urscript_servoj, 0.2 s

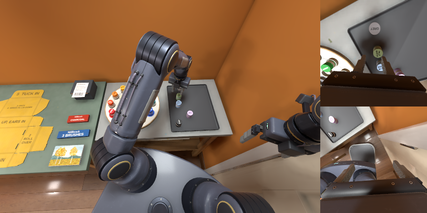R joints -19 -16 -2 120 -20 83 22, 261 -229 313, 0 0 -100, 0 -100 0, 110. L joints -28 56 -30 81 5 51 3, 549 120 83, 0 0 -100, -4 -100 0, 44. Torso joints 531. Base. Head 22 58. Camera 36 25 730, 49 20 -85, 38 -93 0
servoj([-0.3403, -0.2807, -0.0300, 2.0961, -0.3431, 1.4453, 0.3758]) # right
rq_move(0) # right
servoj([-0.4839, 0.9753, -0.5151, 1.4102, 0.0929, 0.8883, 0.0585]) # left
rq_move(154) # left
set_torso([0.531])
set_base([0.000, 0.000, 0.0000])
set_head([0.3862, 1.0145])

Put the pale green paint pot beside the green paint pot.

servoj([-0.4854, 1.0142, -0.4992, 1.3772, 0.1022, 0.8824, 0.0730]) # left
set_base([0.000, 0.000, 0.0002])
set_head([0.3851, 1.0142])
